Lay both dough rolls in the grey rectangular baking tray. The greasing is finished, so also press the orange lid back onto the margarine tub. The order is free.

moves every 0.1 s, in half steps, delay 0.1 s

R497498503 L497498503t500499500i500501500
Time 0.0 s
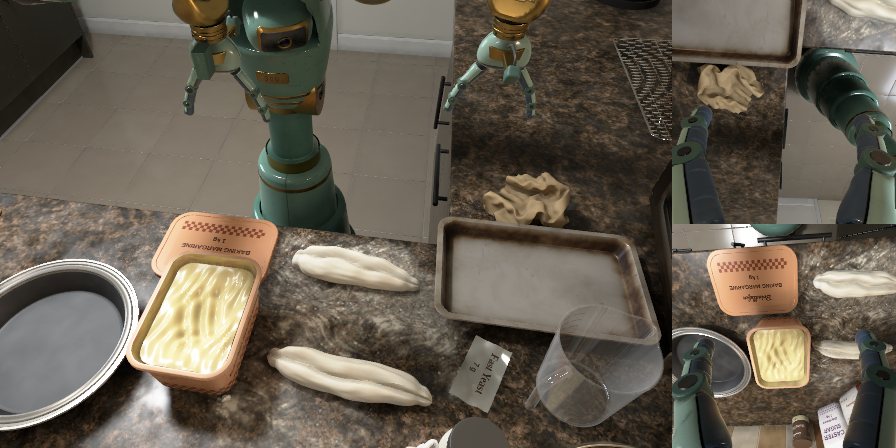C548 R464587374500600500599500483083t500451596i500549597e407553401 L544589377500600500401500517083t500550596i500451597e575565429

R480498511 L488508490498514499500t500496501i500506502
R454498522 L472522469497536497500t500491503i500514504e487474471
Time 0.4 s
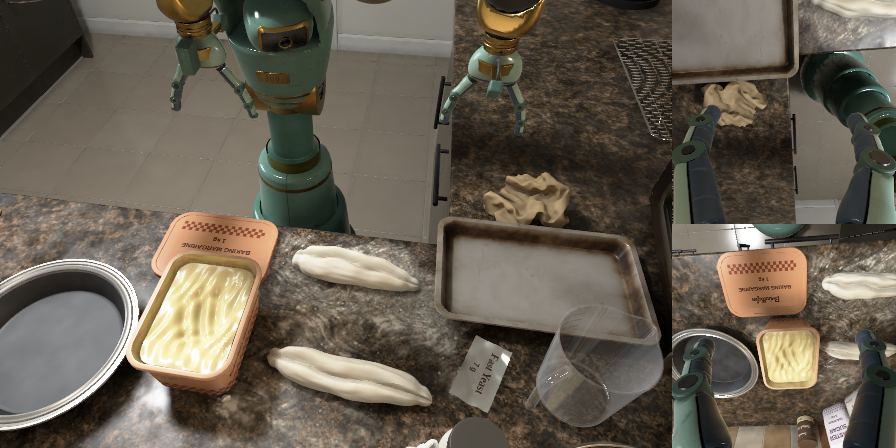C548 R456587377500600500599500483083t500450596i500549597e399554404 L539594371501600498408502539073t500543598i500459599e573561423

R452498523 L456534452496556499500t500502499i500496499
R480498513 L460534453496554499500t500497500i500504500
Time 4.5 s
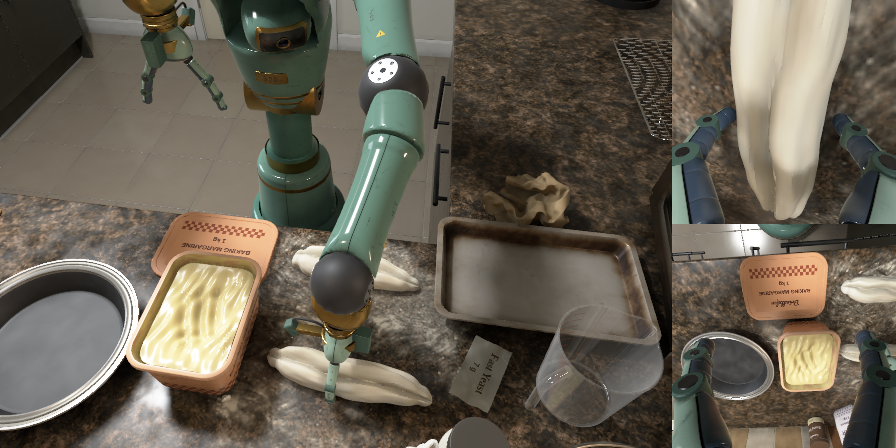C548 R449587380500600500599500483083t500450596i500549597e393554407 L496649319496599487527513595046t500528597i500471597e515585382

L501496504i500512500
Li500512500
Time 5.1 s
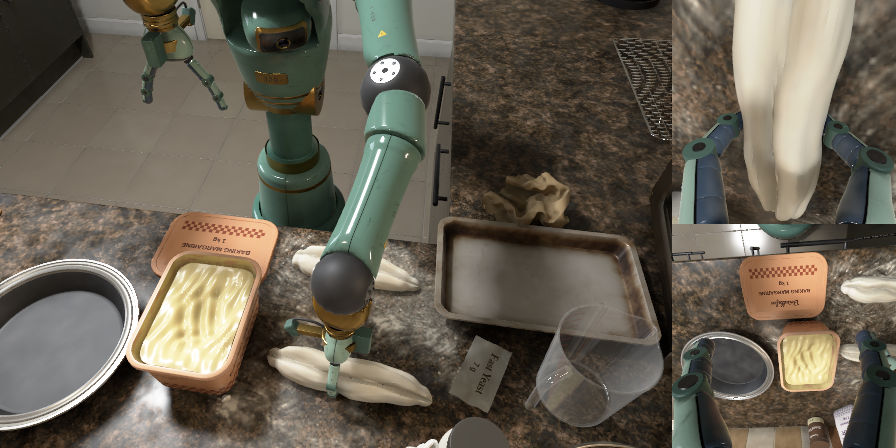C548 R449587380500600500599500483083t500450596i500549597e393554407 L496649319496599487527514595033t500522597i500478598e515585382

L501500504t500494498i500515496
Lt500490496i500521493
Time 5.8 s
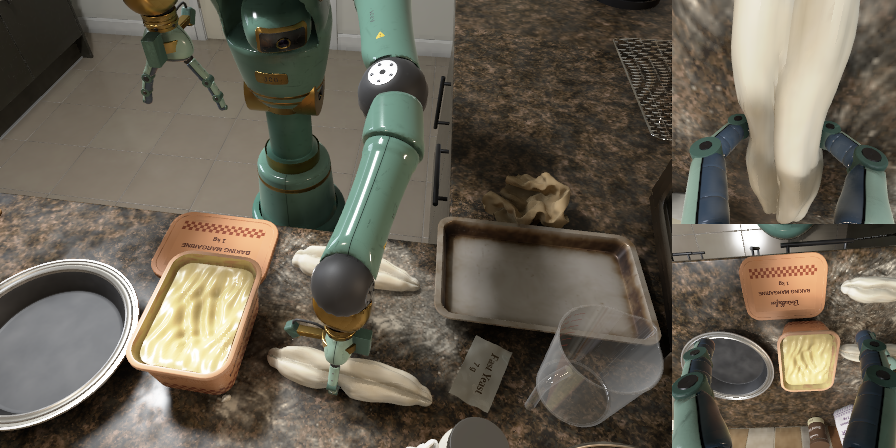C548 R449587380500600500599500483083t500450596i500549597e393554407 L496650318496599487527514595020t500517595i500487596e514586382

L502496509
L501496511
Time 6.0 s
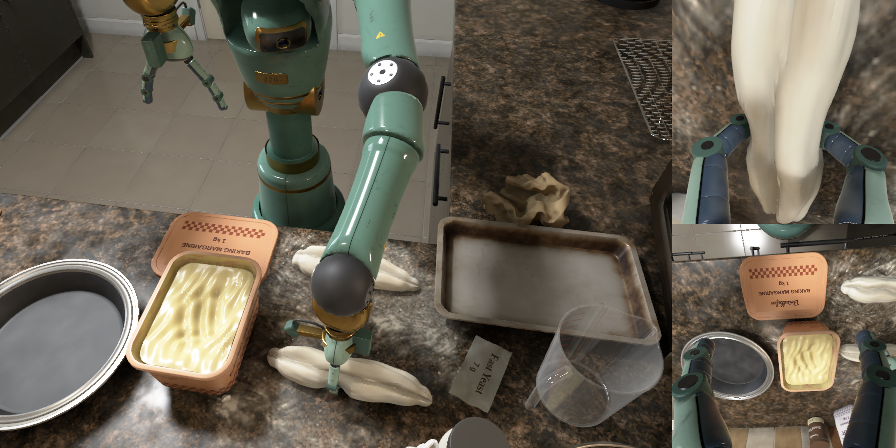C548 R449587380500600500599500483083t500450596i500549597e393554407 L496650318496599487527514595018t500517595i500488595e515586382

Li500515494
hold
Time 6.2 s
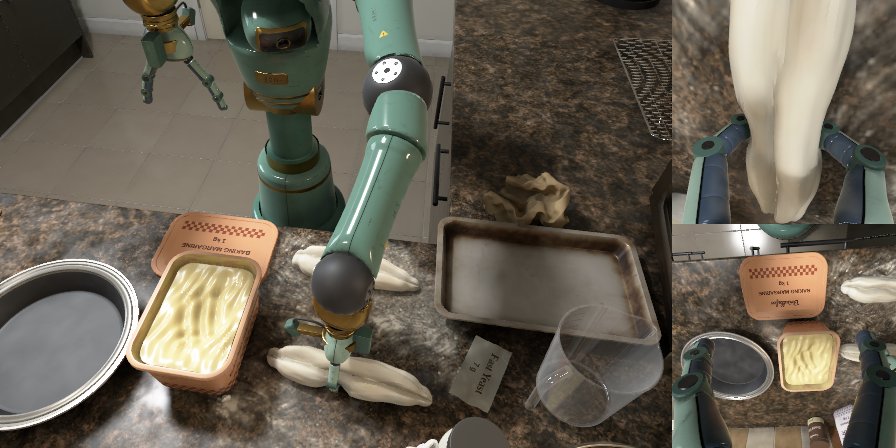C548 R449587380500600500599500483083t500450596i500549597e393554407 L497649319496599487527514595017t500516595i500488595e516585382

Lt500491498
hold
L500490506
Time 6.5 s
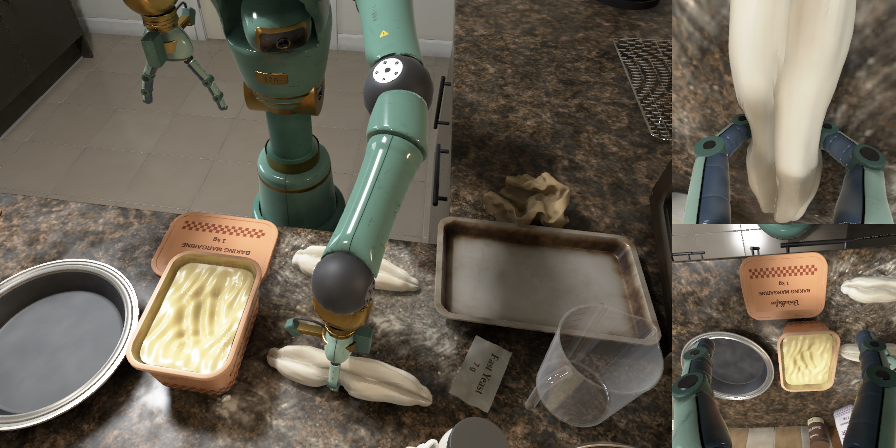C548 R449587380500600500599500483083t500450596i500549597e393554407 L497649319496599487527514595016t500515595i500489595e516585382

L500476506t500491497i500515494
L502456507e514466496
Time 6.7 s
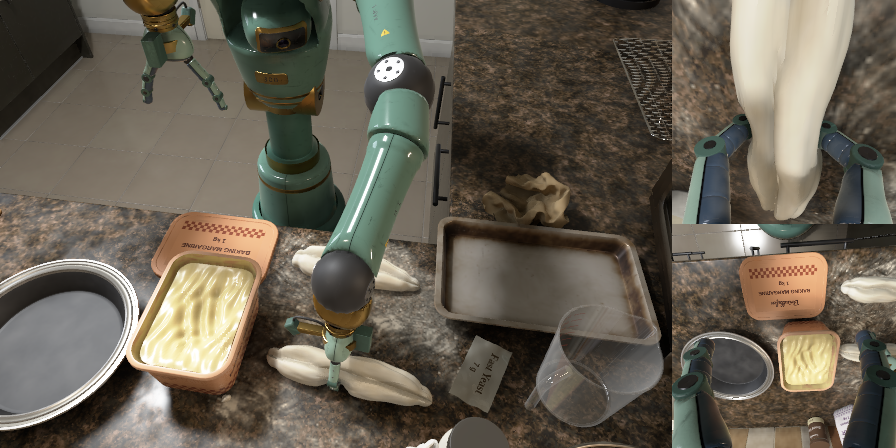C548 R449587380500600500599500483083t500450596i500549597e393554407 L497647319496599487527514595015t500515596i500490595e517584382

L506434508i500514495
L508418509t500492498i500512496
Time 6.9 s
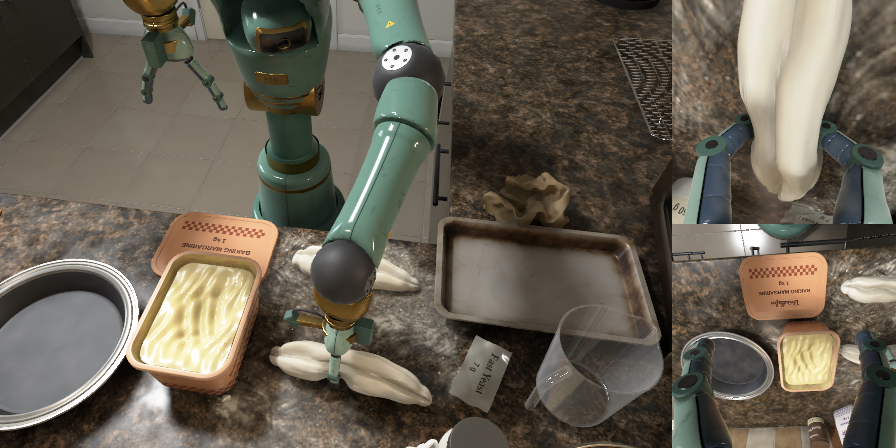C548 R449587380500600500599500483083t500450596i500549597e393554407 L497641319496599487527514595014t500515596i500490596e521578382

L508412509t500494499i500509497
L512416510t500496499i500507497
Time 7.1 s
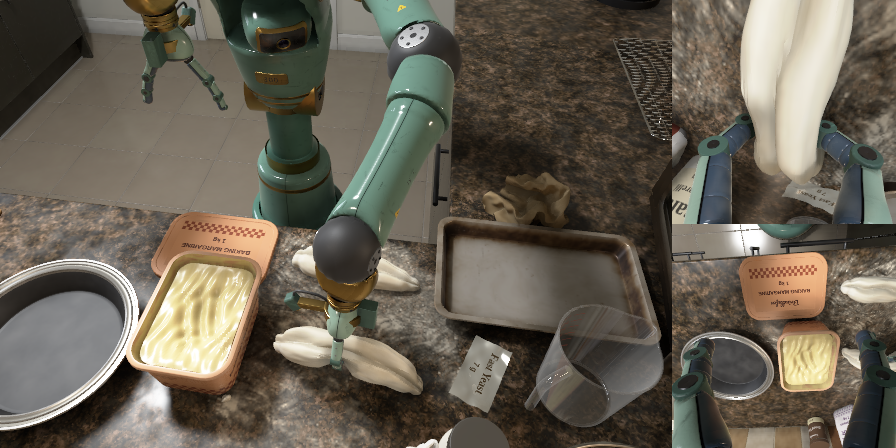C548 R449587380500600500599500483083t500450596i500549597e393554407 L498632320496599486527514595015t500515596i500490596e525572382

L521424512t500496499i500506498
L538440519502498501500t500497499i500505498
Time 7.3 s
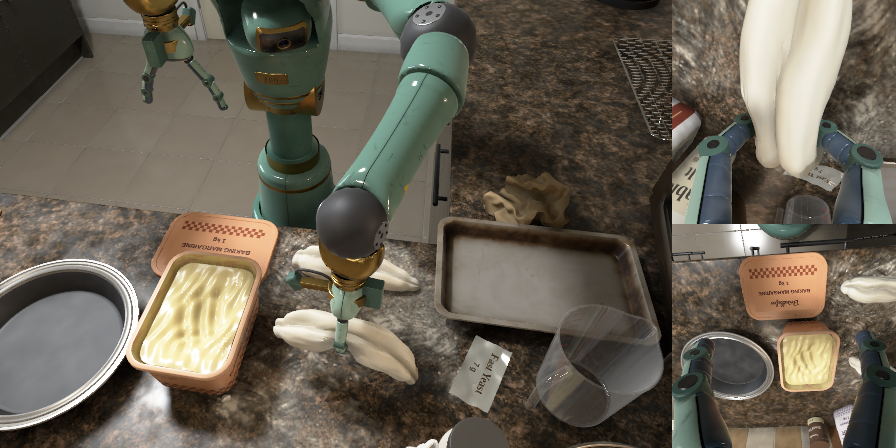C548 R449587380500600500599500483083t500450596i500549597e393554407 L500623320496599486527514595016t500516596i500489597e528568383

L557460527504498499500i500504499e544470519
L576478533505496497500t500497500
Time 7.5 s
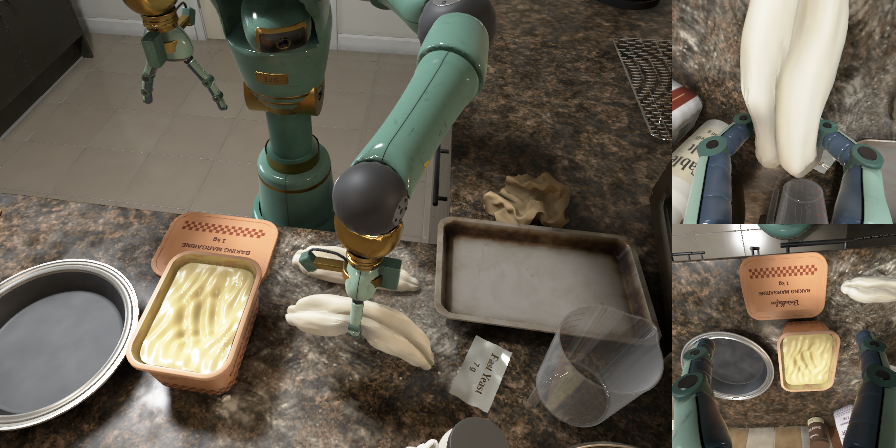C548 R449587380500600500599500483083t500450596i500549597e393554407 L506619323496599488526513596018t500517596i500488597e534564385

L587490536505496497500t500497500i500504499
L595496540507496498500t500498500i500504499
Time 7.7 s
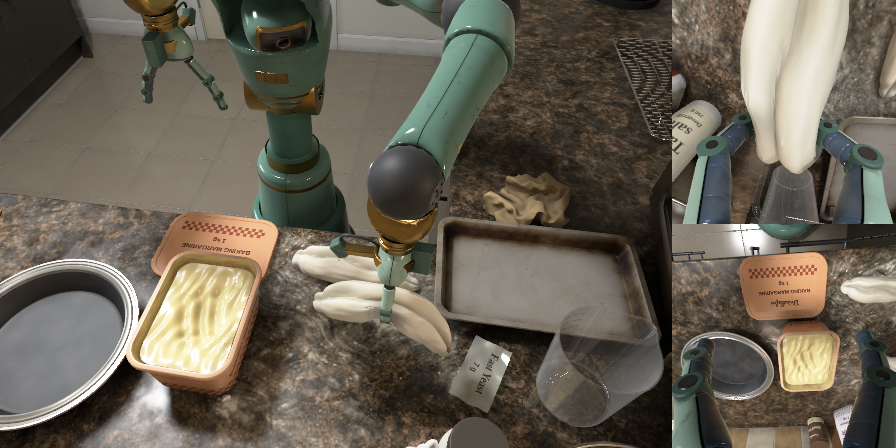C548 R449587380500600500599500483083t500450596i500549597e393554407 L516618326498599490525511596019t500517597i500487597e542563389

L596496542506496500500
L595496540506496500500t500497499
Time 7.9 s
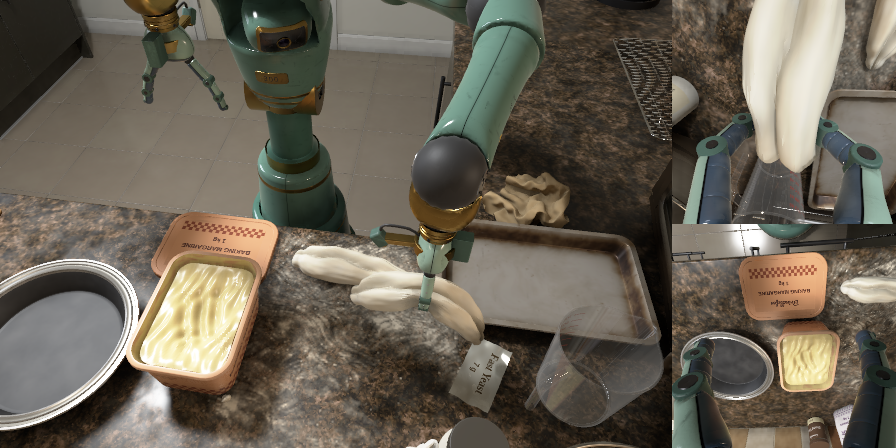C548 R449587380500600500599500483083t500450596i500549597e393554407 L527618331498600492523508597020t500518597i500487598e549563393

L595496540507496498500
L595496540507496498500e539500536
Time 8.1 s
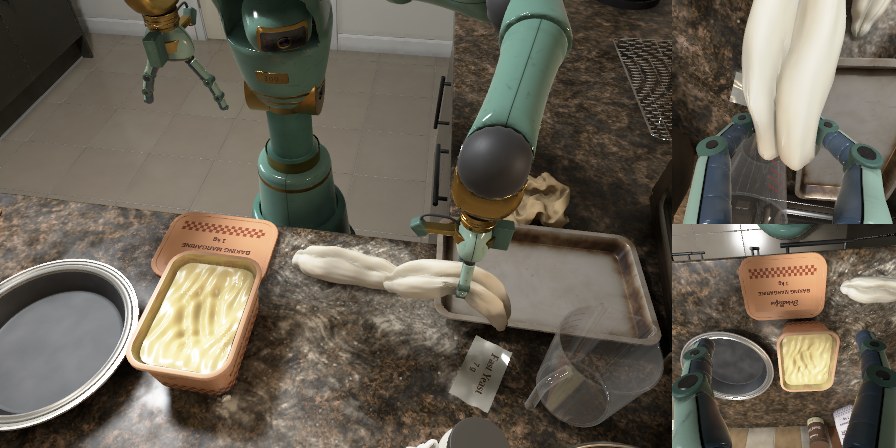C548 R449587380500600500599500483083t500450596i500549597e393554407 L538618335498600495522506597020t500518597i500487598e555564398

L595498540507496498500i500504499e534502533
L589500538505494497500e530506532
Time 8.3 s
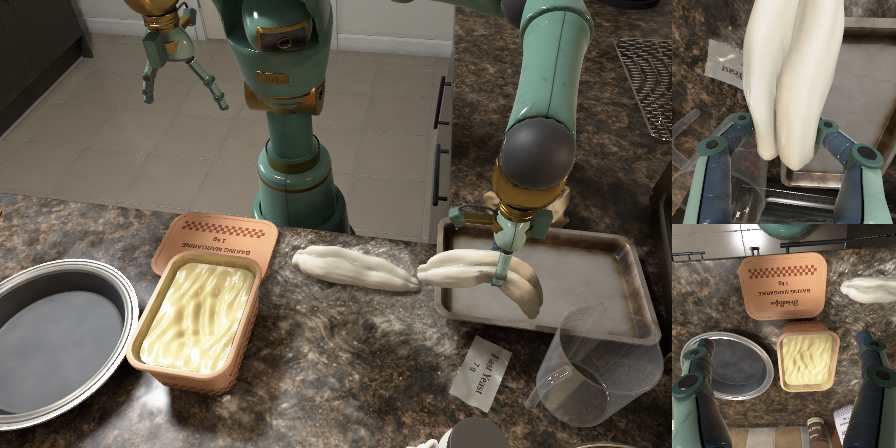C548 R449587380500600500599500483083t500450596i500549597e393554407 L549618339499600497520503598020t500518597i500487598e560564402

L585504537505496497500e525510528
L572514531504498499500e517512522
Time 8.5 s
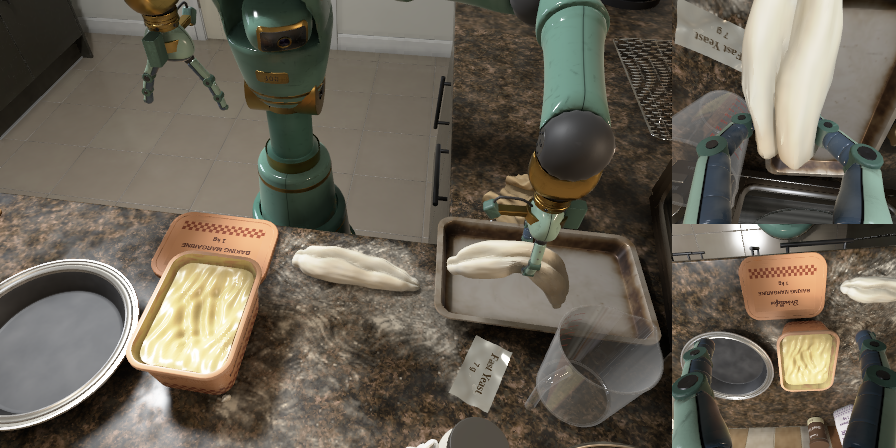C548 R449587380500600500599500483083t500450596i500549597e393554407 L559619343500600499518501598020t500518597i500487598e563565406

L555528524502498499500
L535528516
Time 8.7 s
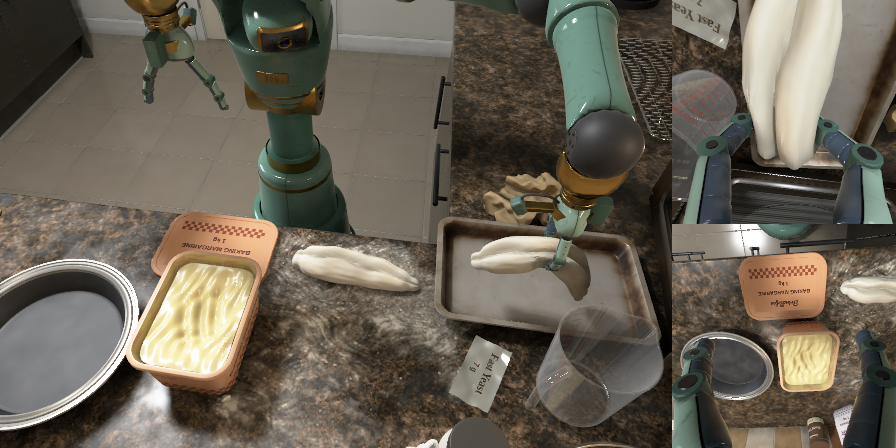C548 R449587380500600500599500483083t500450596i500549597e393554407 L565622345500600500518500598020t500518597i500487598e565566408

L512512510
hold
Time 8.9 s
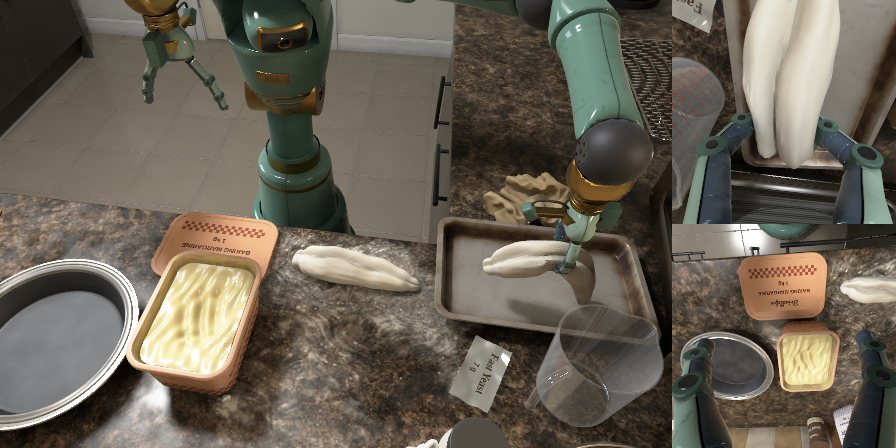C548 R449587380500600500599500483083t500450596i500549597e393554407 L567625346500600500518500598020t500518597i500486598e565567408

hold
hold
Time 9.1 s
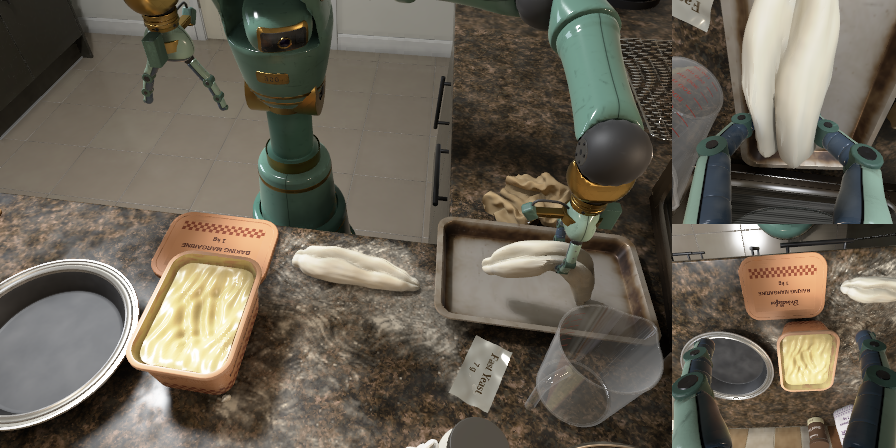C548 R449587380500600500599500483083t500450596i500549597e393554407 L567624346500600500518500598020t500518597i500486598e565567408

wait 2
L496496501
L494498498
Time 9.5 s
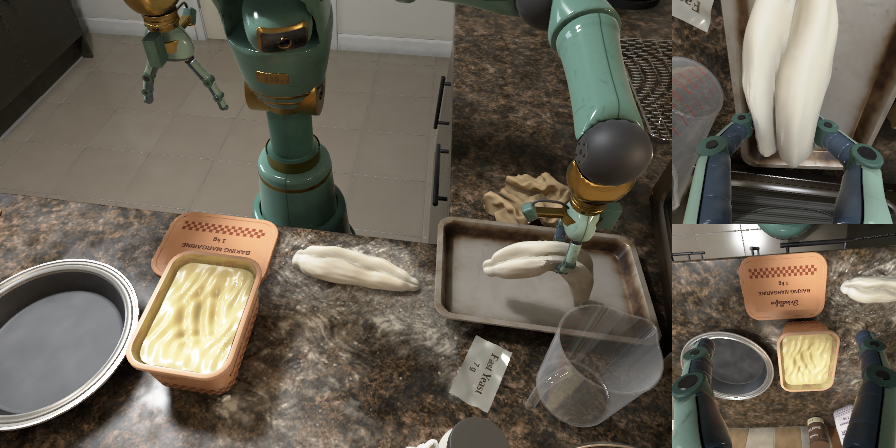C548 R449587380500600500599500483083t500450596i500549597e393554407 L567624346500600500518500598020t500518597i500486598e565567408

hold
L497496503
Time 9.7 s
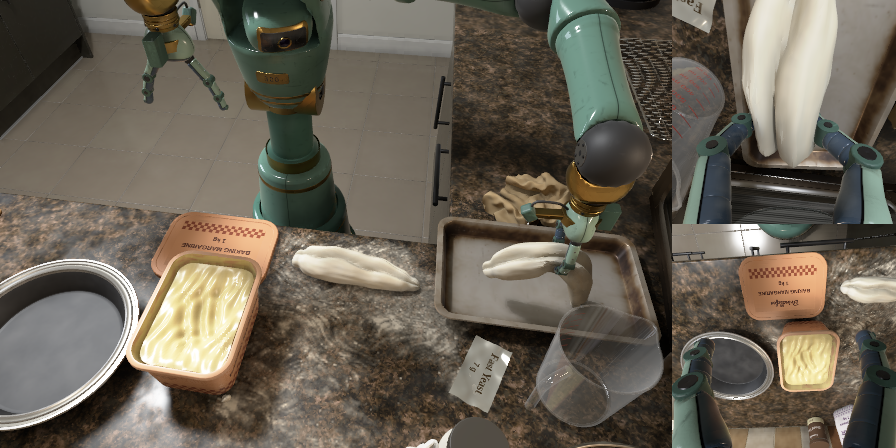C548 R449587380500600500599500483083t500450596i500549597e393554407 L567625345500600500517500598020t500518597i500486598e565567407

hold
hold
L499524504
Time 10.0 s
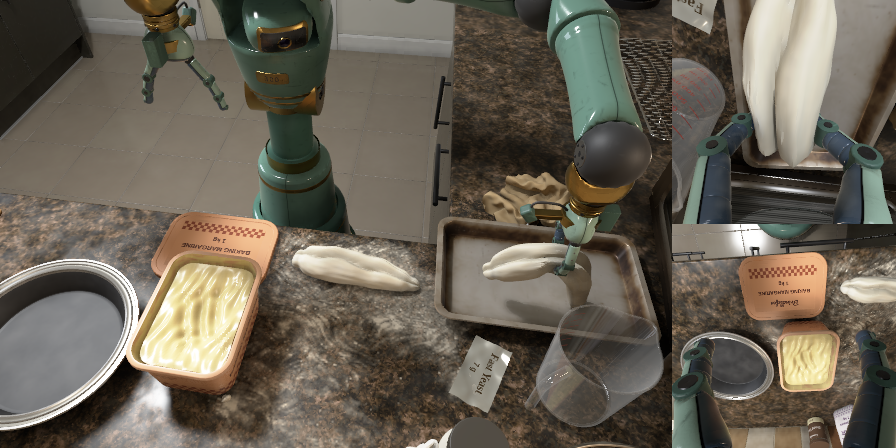C548 R449587380500600500599500483083t500450596i500549597e393554407 L567625345500600500518500598020t500518597i500486598e565567407

L498552501
L498562501
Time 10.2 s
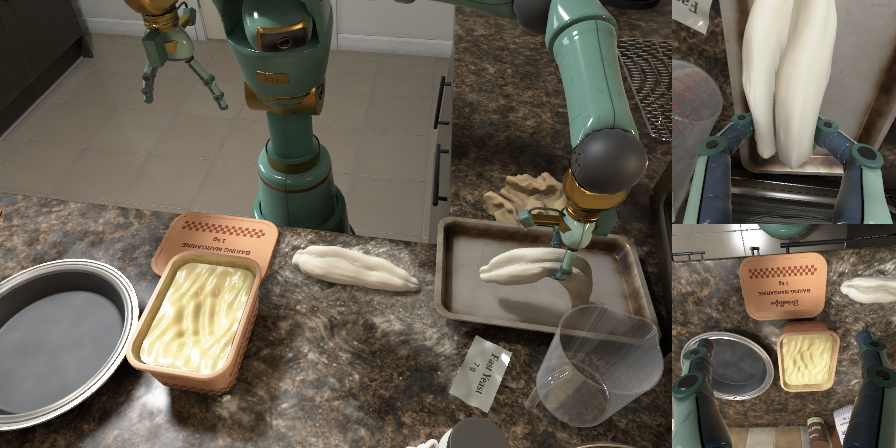C548 R449587380500600500599500483083t500450596i500549597e393554407 L567631345500600500518500598020t500517597i500486598e564570406

L498562501
L499554504
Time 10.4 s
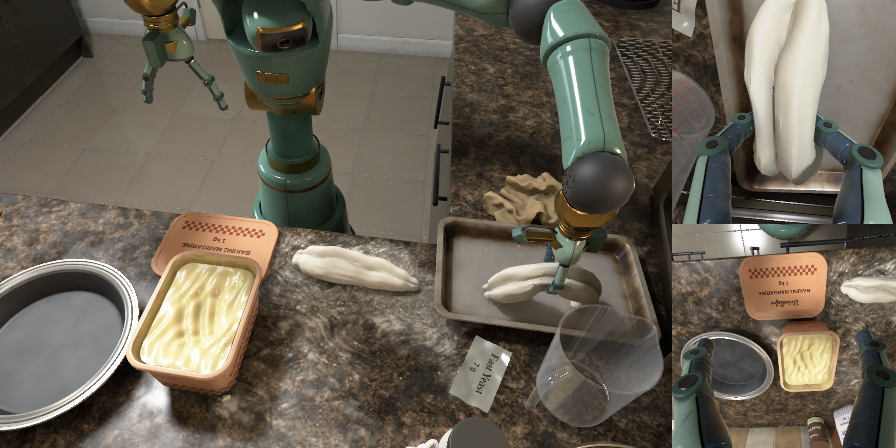C548 R449587380500600500599500483083t500450596i500549597e393554407 L567638345500600500517500598019t500517597i500487598e562572405

L499546504t500498500
L499538504t500502500i500499499
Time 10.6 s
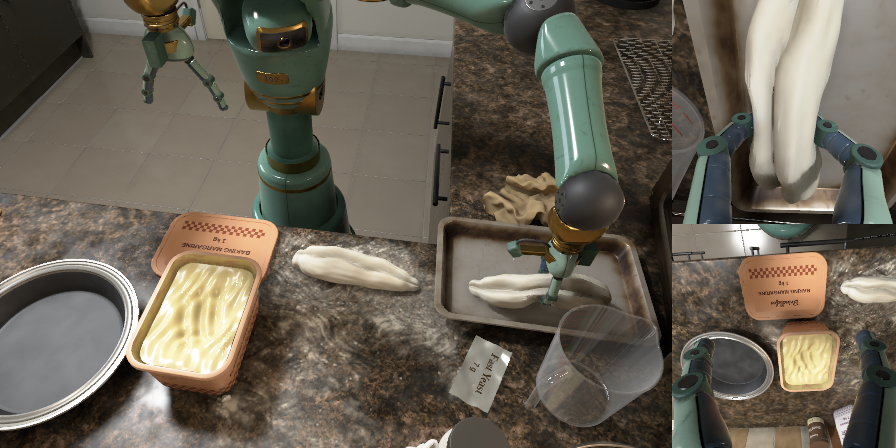C548 R449587380500600500599500483083t500450596i500549597e393554407 L567643345500600500517500598019t500517597i500487598e561575403

L497532503t500509500i500490500
L497516503t500513499i500483499
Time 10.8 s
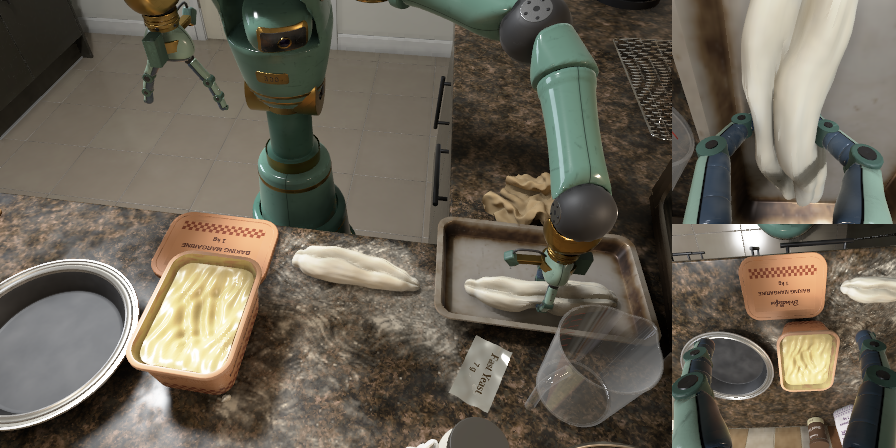C548 R449587380500600500599500483083t500450596i500549597e393554407 L567647345500600500517500598024t500520597i500485597e560577402

Lt500512499i500484499
L499496504
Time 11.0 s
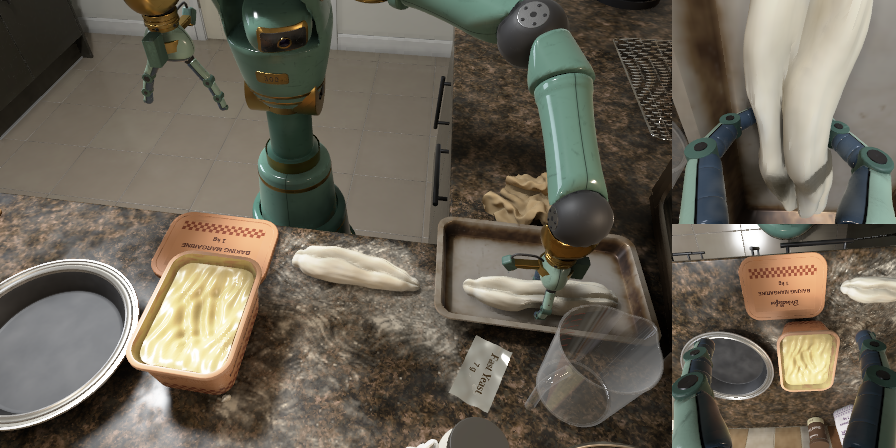C548 R449587380500600500599500483083t500450596i500549597e393554407 L567648345500600500517500598044t500529596i500474597e560577402

L498494506
Li500498500
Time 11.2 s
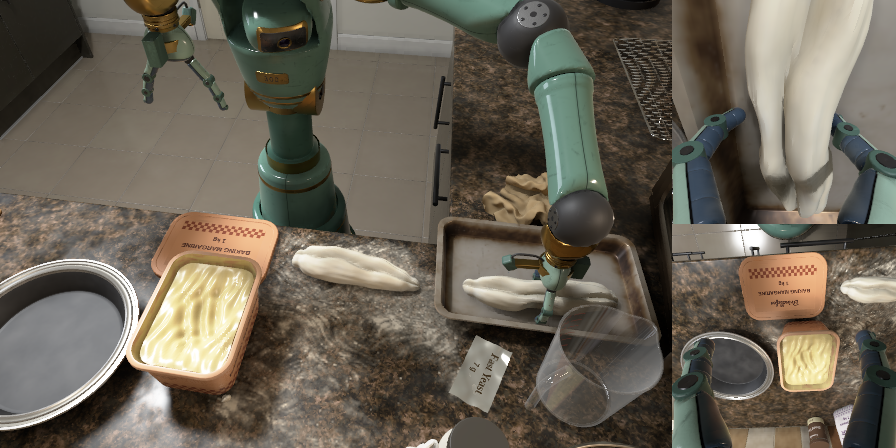C548 R449587380500600500599500483083t500450596i500549597e393554407 L567648345500600500518500598050t500531596i500470597e560577402

L499494504
hold
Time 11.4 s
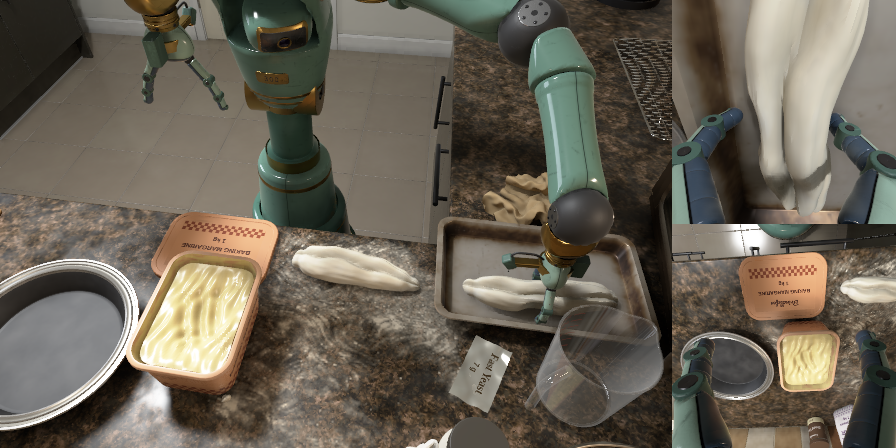C548 R449587380500600500599500483083t500450596i500549597e393554407 L567647345500600500518500598051t500532596i500469597e560577403

hold
hold
L497468503e502482501
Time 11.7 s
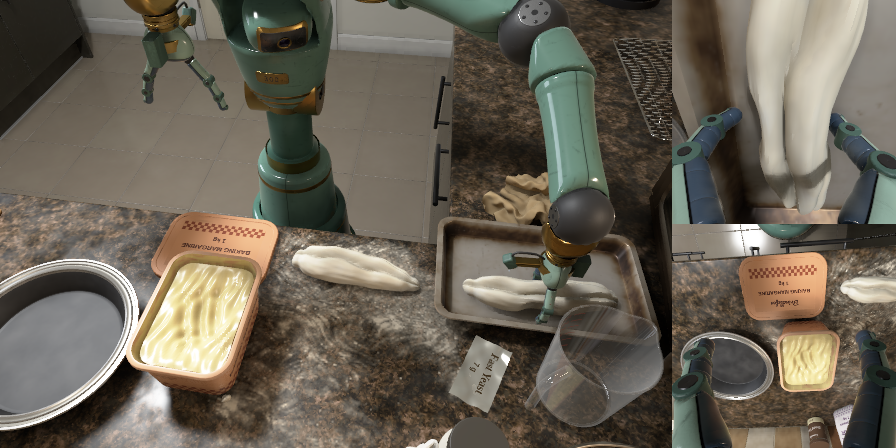C548 R449587380500600500599500483083t500450596i500549597e393554407 L567647345500600500518500598052t500532596i500469597e560577403

L496438505e510464509
L492420506
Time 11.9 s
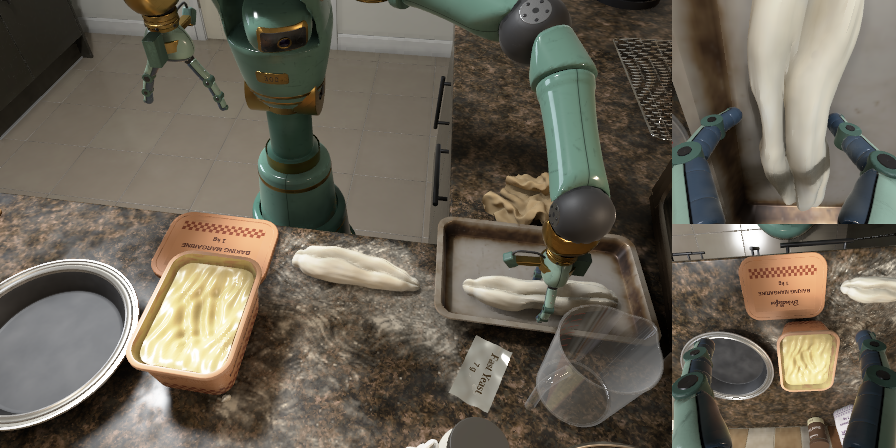C548 R449587380500600500599500483083t500450596i500549597e393554407 L567643345500600500517500598052t500532596i500469597e562573404

L483414508t500501501i500499500
L452432513500502500500
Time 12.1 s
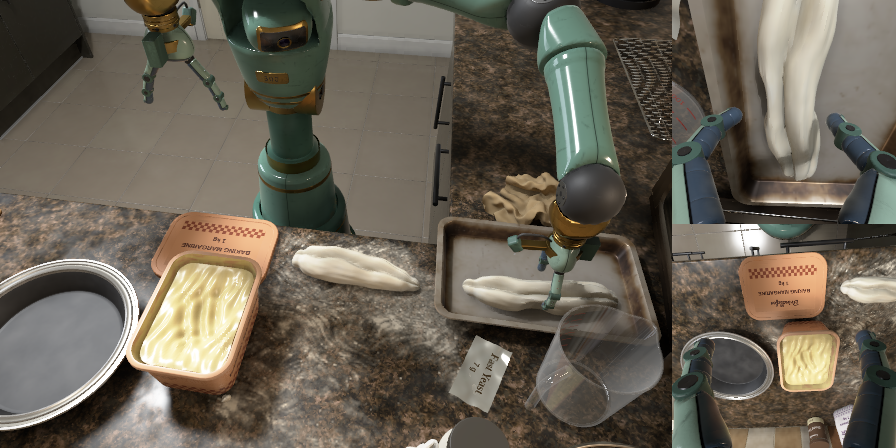C548 R449587380500600500599500483083t500450596i500549597e393554407 L566634345500600500518500598052t500532596i500469597e564569407

L419458520500504500500t500502500i500497500
L397476526500506500500t500502500
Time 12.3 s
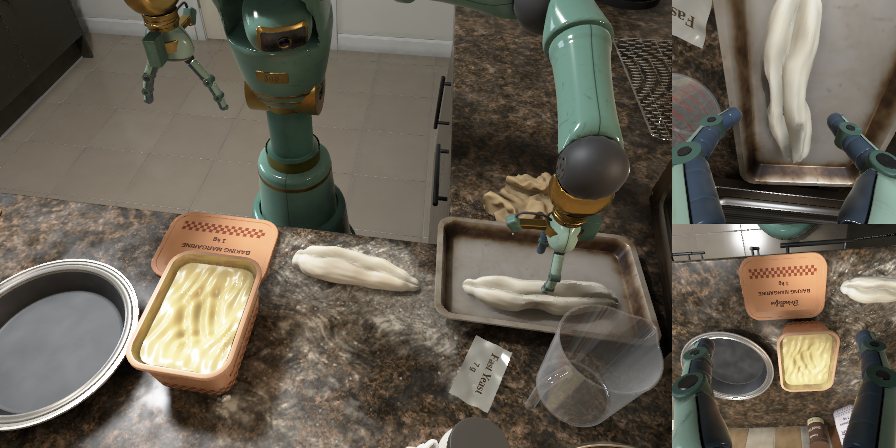C548 R449587380500600500599500483083t500450596i500549597e393554407 L559628347500600500519500598053t500533597i500469597e565567409

L385484529500506500500t500503500i500496500
L381488530500506500500e483482480
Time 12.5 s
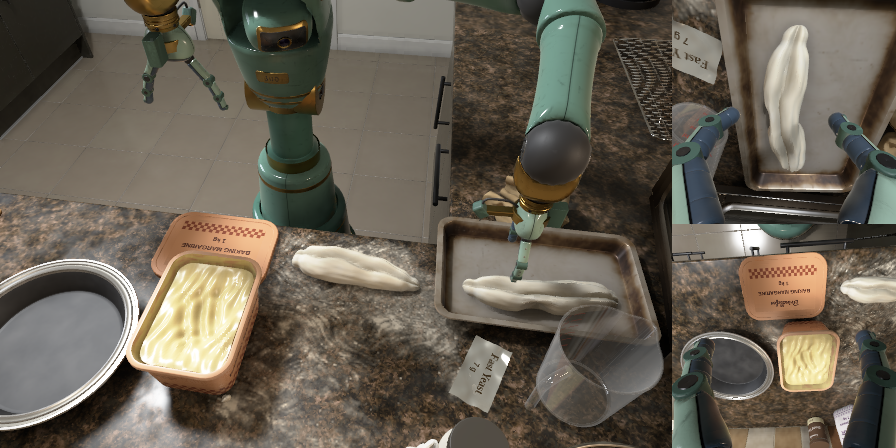C548 R449587380500600500599500483083t500450596i500549597e393554407 L547626350500600500521500598056t500534596i500467597e565566409

L381490530500506500500t500504500i500496500
L385494529499506502500
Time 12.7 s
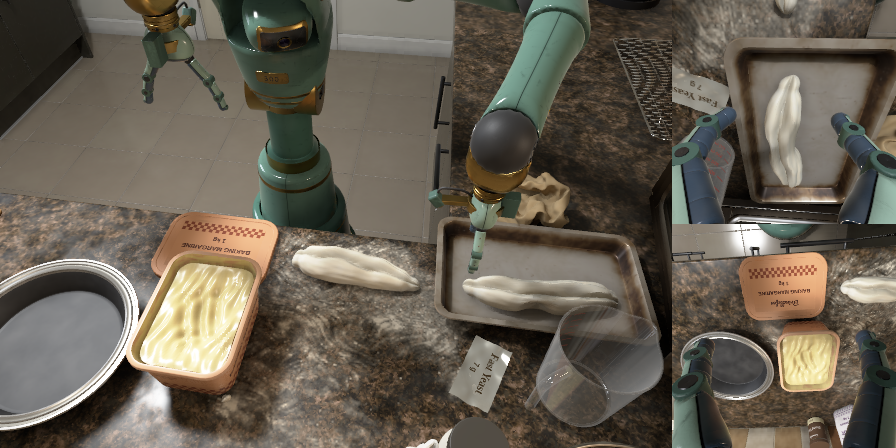C548 R449587380500600500599500483083t500450596i500549597e393554407 L534625353501600500523500597060t500536597i500465597e563564406

L390502528499506502500
L398514527500504500500
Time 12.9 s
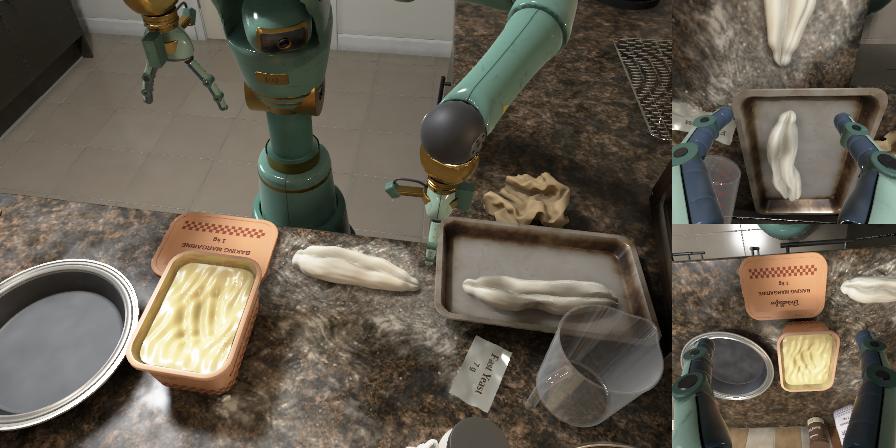C548 R449587380500600500599500483083t500450596i500549597e393554407 L522624356500600500525500597064t500538597i500463597e560563402

L408528523
L417540520e450504456
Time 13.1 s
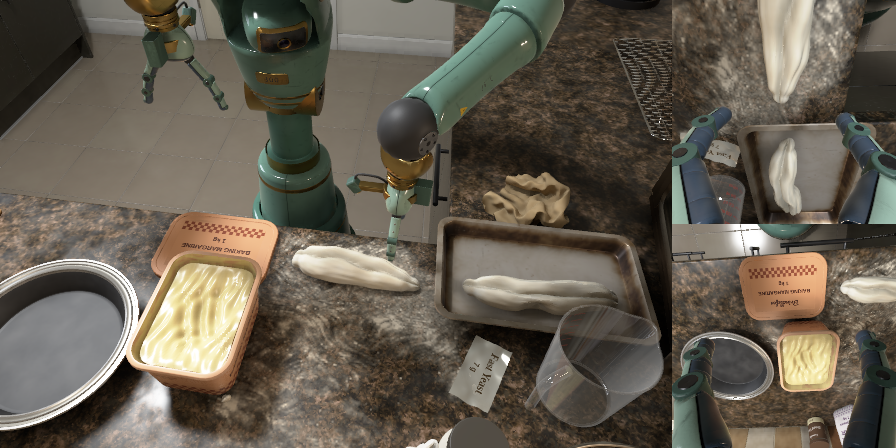C548 R449587380500600500599500483083t500450596i500549597e393554407 L511627358501600500527500596065t500538597i500463597e555564397

L428544519
L457528512
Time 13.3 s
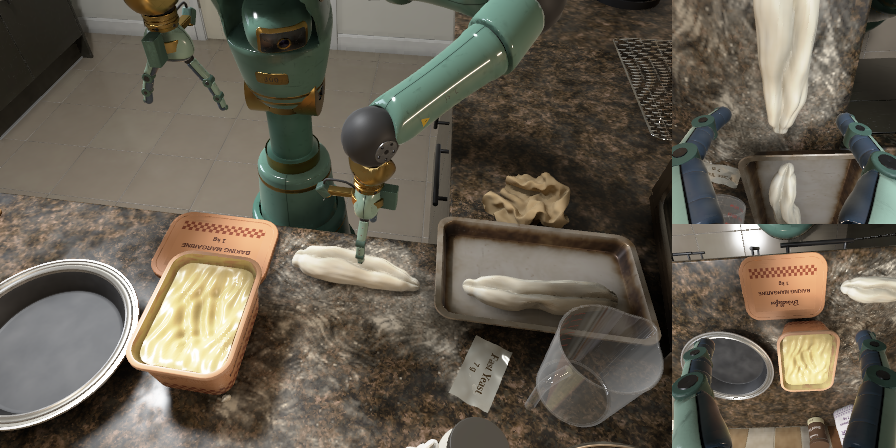C548 R449587380500600500599500483083t500450596i500549597e393554407 L503632360500600500527500596065t500538597i500463597e549564393

hold
L501500504
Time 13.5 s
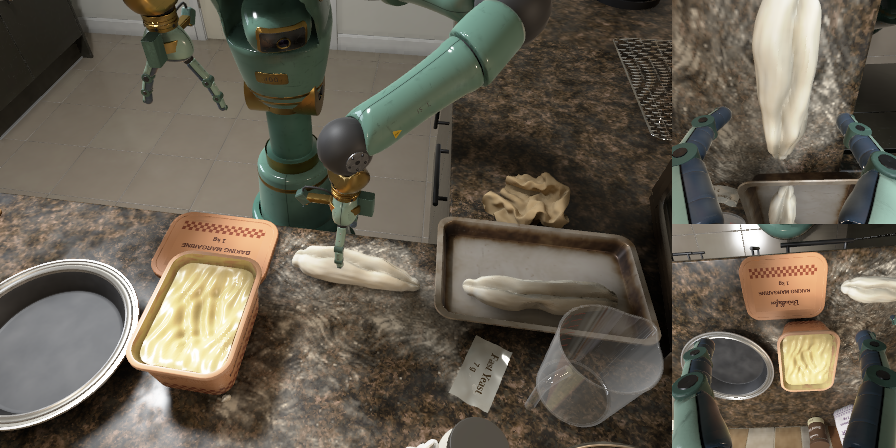C548 R449587380500600500599500483083t500450596i500549597e393554407 L499634361500600500527500596065t500538597i500463597e548565392

hold
L499504502
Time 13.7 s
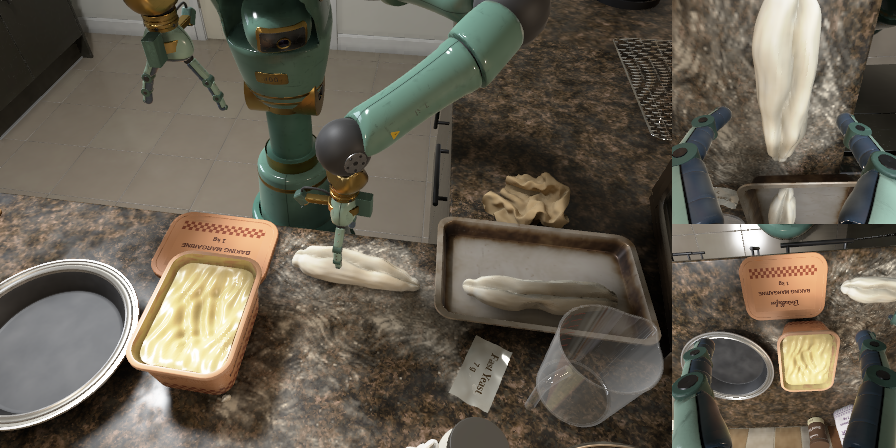C548 R449587380500600500599500483083t500450596i500549597e393554407 L499634361500600500527500596065t500538597i500463597e548565392

L499530502
L499554502
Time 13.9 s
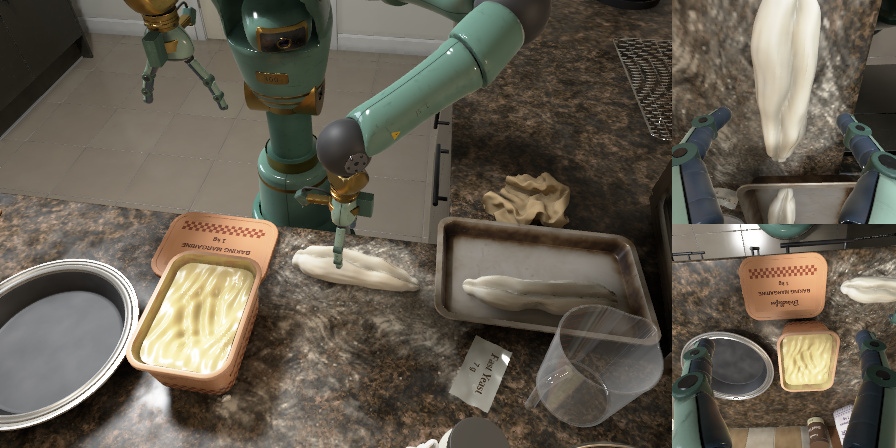C548 R449587380500600500599500483083t500450596i500549597e393554407 L499636361500600500527500596065t500538597i500463597e548566392

L499556502
L499546502
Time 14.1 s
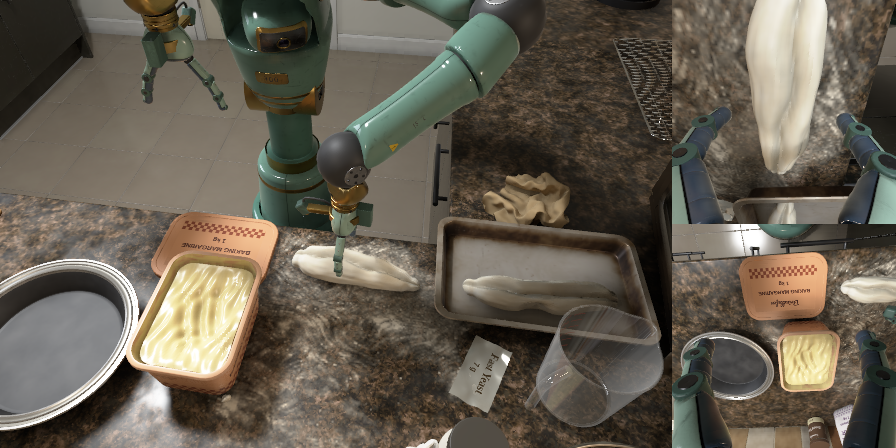C548 R449587380500600500599500483083t500450596i500549597e393554407 L499642361500600500527500596065t500538597i500463597e546570391

L499534502
L499526504t500494500i500506500
